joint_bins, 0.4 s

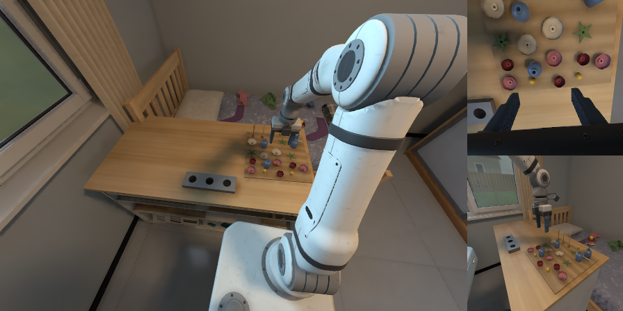R joints -5 19 114 -1 47 2, 524 40 220, 0 -1 -100, 6 -100 1, 73. Torso joints 533. Base. Camera -3 163 757, 60 11 -79, 17 -98 0

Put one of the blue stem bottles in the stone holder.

119 157 138 127 89 138 131 128 128 128 128
